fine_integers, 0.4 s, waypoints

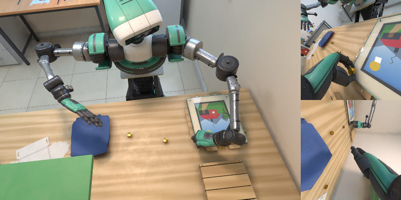R 497 -293 190, 76 -12 -64, 17 99 1, 30, tips 55 104 74, 27 144 97, 5 153 102, -18 145 97, -40 123 85. L 567 270 35, 1 0 -100, 52 85 0, 16, tips 14 -32 124, 24 -63 125, 6 -63 125, -10 -44 55, -22 -42 51. Base. Camera 893 44 922, -57 -1 -82, 8 99 -6
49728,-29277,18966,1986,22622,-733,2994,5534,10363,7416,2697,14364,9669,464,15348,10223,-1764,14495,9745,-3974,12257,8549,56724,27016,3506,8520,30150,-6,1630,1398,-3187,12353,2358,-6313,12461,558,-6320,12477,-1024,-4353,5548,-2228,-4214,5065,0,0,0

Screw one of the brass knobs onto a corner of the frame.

49722,-29258,18995,1967,22677,-713,2956,5487,10392,7427,2653,14380,9608,471,15347,10225,-1762,14342,9812,-3991,12341,8459,56615,27003,3513,20534,23817,36,55,1545,-5035,11719,2176,-5346,12149,587,-5490,12163,-1036,-4372,5529,-2149,-4136,5053,0,-5,-3
